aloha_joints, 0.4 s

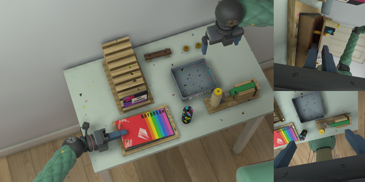R joints 101 40 -78 117 -74 103 -101, 634 -92 362, 0 0 -100, 0 -100 0, 110. L joints 82 83 -115 119 -5 48 -30, 535 313 53, 4 -99 -16, 0 -16 99, 13. Torso joints 614. Base. Camera -30 371 1708, 40 -9 -91, -30 -95 -4
[1.434, 1.448, -2.008, 2.077, -0.083, 0.836, -0.527, 0.11, 1.761, 0.701, -1.364, 2.034, -1.293, 1.794, -1.762, 1.00, 0.614, 0.000, 0.000, 0.000]

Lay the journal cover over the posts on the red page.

[1.429, 1.482, -1.994, 2.045, -0.095, 0.901, -0.531, 0.14, 1.762, 0.701, -1.364, 2.034, -1.293, 1.794, -1.762, 1.00, 0.614, 0.000, 0.000, 0.000]
